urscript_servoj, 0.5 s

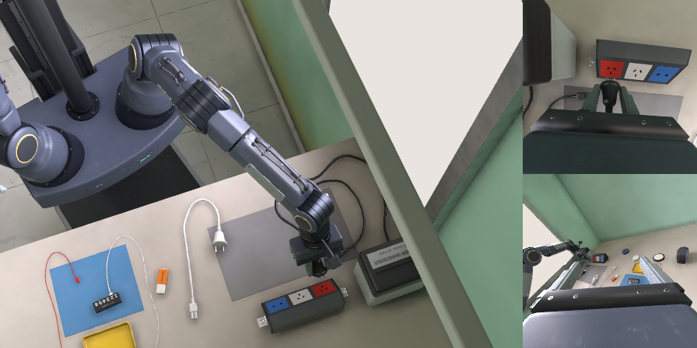R joints 58 -31 -22 137 62 88 78, 255 -306 326, 90 40 -15, 31 -86 -41, 110. L joints -17 62 -46 55 30 57 146, 692 234 87, 27 -7 -96, -26 -97 0, 36. Torso joints 473. Base. Camera 987 -111 1588, -34 23 -91, 58 82 -1
servoj([1.0132, -0.5484, -0.3810, 2.3970, 1.0778, 1.5366, 1.3601]) # right
rq_move(0) # right
servoj([-0.2912, 1.0765, -0.7971, 0.9519, 0.5165, 0.9931, 2.5558]) # left
rq_move(171) # left
set_torso([0.473])
set_base([0.000, 0.000, 0.0000])

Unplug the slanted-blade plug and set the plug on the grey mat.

servoj([-0.3357, 0.8569, -0.6546, 1.4310, 0.6441, 0.5156, 2.2959]) # left
rq_move(193) # left
set_base([0.000, 0.000, 0.0004])
